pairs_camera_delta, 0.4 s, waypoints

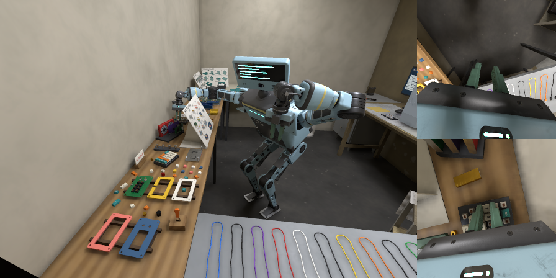R -265 -175 1647, -6 100 3, -99 -7 16, 17. L 312 -12 870, 2 88 47, 76 29 -58, 26. Base. Camera 645, -1 -89 -46

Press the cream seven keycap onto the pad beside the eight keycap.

R: position x=+0 y=+0 z=+0 grip=+15 | base forward=+0 left=+0 turn_left=+0.0
